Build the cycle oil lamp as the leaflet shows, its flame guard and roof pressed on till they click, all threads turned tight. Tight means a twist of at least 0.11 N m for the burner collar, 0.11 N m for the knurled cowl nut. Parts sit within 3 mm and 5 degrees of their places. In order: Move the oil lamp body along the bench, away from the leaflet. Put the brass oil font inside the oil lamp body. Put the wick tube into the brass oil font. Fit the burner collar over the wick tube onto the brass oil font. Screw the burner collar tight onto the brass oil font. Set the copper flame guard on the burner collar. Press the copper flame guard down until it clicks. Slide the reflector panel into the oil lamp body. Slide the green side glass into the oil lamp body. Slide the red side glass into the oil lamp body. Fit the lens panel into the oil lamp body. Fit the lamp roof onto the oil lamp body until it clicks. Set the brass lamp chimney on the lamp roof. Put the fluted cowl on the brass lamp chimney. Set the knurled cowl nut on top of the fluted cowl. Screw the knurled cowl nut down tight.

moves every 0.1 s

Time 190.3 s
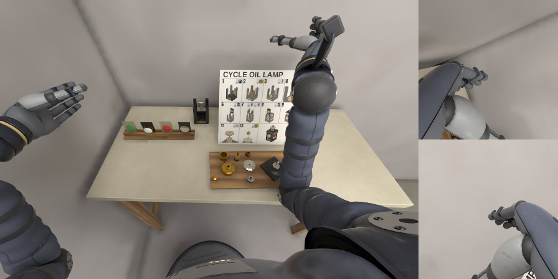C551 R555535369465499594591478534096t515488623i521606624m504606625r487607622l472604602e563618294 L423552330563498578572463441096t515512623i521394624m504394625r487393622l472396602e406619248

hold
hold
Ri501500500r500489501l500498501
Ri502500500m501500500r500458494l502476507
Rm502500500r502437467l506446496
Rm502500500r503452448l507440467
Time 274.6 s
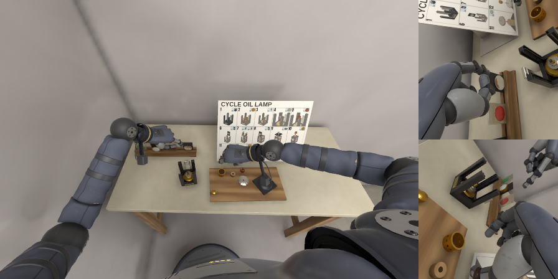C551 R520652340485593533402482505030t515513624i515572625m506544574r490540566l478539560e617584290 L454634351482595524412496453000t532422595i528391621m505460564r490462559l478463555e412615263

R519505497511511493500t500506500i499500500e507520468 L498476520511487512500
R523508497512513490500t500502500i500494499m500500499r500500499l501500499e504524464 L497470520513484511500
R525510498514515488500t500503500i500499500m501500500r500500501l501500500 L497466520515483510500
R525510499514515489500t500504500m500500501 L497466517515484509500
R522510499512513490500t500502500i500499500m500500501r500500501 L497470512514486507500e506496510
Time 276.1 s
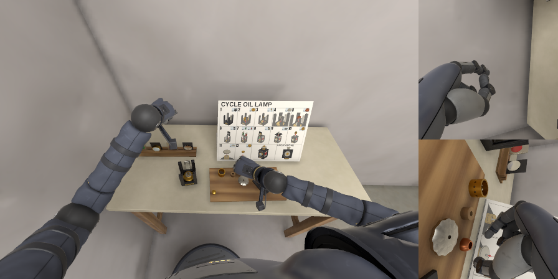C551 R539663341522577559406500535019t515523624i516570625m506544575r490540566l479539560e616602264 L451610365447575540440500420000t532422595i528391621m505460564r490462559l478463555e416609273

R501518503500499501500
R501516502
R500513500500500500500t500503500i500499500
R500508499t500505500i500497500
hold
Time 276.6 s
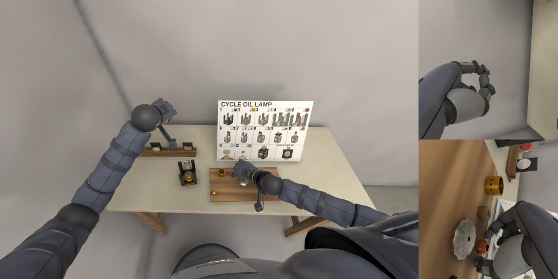C551 R539670342522577560406500535016t515525624i515569625m506544575r490540566l479539560e613605263 L451610365447575540440500420000t532422595i528391621m505460564r490462559l478463555e416609273

R500501500t501504500i500497500
Rt501504500i500496500
hold
Rt501504500i500496500
Rt500504500i500495500
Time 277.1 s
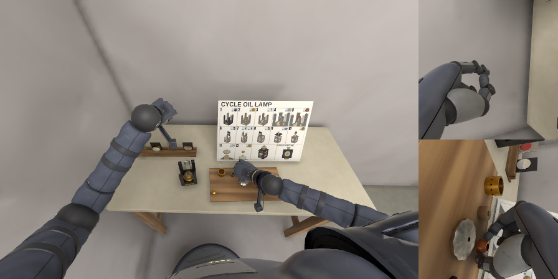C551 R539670342522577560406500535010t514530624i515566625m506544574r490540566l479539560e613605263 L451610365447575540440500420000t532422595i528391621m505460564r490462559l478463555e416609273

Rt500504500i500495500
Rt501502499i500497499
Rt501506498i501494498m500500498r500500498l500500498
Rt502509497i502491497m500500497r500500497l501500497
Rm500500497
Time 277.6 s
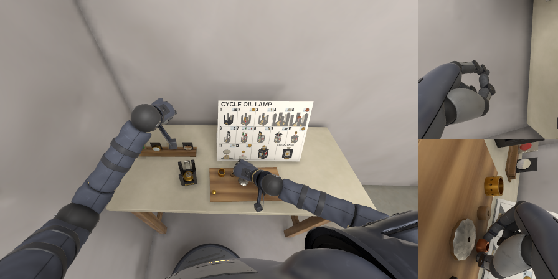C551 R539670342521577560406499535007t515532624i515564625m506544573r490540564l479539558e613605263 L451610365447575540440500420000t532422595i528391621m505460564r490462559l478463555e417609273

Rm500500497r500500497l501501497
Rm500500497r500500497
R500495499m500500497r500500497l500500498
R500488499t500507499m500500497r500500497l500500498
R495477500500497500500t499504499i500494499m500500497l500500498
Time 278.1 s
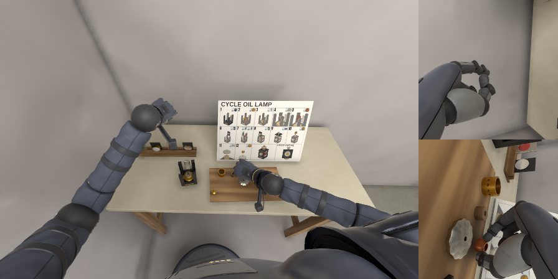C551 R539668341522578559406500535006t516532624i516563625m507544568r491540560l479540554e614604263 L451610365447575540440500420000t532422595i528391621m505460564r490462559l478463555e416609273

R490469499500494500500t500502499i500497499m500500497r499501499l500501498 L500500500
R484461498500490500500t500503499m500500499r499502500l500501500
R480456497500487500500m500500501
R476455496500485500500r500501501l500500501
R473457495500483500500
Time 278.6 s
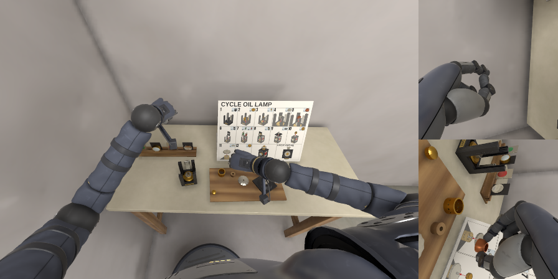C551 R529646340509577563401500515007t515531624i516563625m507544567r490542559l478541554e619593275 L451610365447575540440500420000t532422595i528391621m505460564r490462559l478463555e416609273

R467464495500479500500
R461472495500475500500
R456482495500472500500t500505499i500495499
R454492495499471500500t500506499
R454499495499471500500i501494499m500500499r500500499l501500499
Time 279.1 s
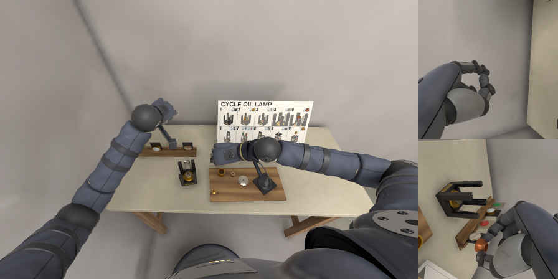C551 R506633337480577560405501468007t515532624i515564625m507544567r490542560l478541554e613587293 L451610365447574540440500420000t532422595i528391621m505460564r490462559l478463555e416609273

R453503495500471501500t500507498i501492498m500501498r500501498
R454510496500472501500m500501498r500501497l500501498
R455516496499472500500t501507498i501492498m500501498
R461519496499476500500m500500498l500501498
R470519496500481500500
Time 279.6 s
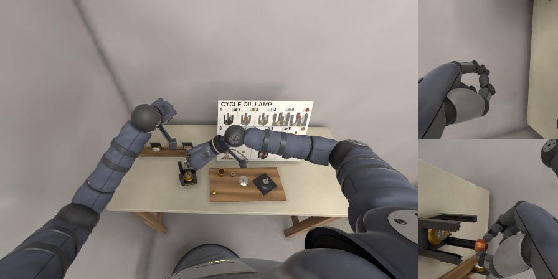C551 R481639334453578542434500425007t515532624i515563625m507545564r490543557l478542552e592591309 L451610365447575540440500420000t532422595i528391621m505460564r490462559l478463555e417609273

R483517497500489500500t500506498i501493498
R493514498500495500500t500503499i501496499m500500501l500499501
R499509499m500500502r500500502l501499502
Ri500497499m500499503r500499502l501499503
R500500500m500499503r500499502
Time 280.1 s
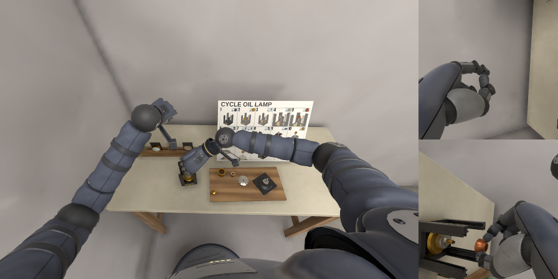C551 R476646333449578536442500418007t515532624i515563625m507544565r490542558l479541553e585595310 L451610365447575540440500420000t532422595i528391621m505460564r490462559l478463555e416609273

hold
hold
R501504500502500499500
R501509500504500498500
R501517499
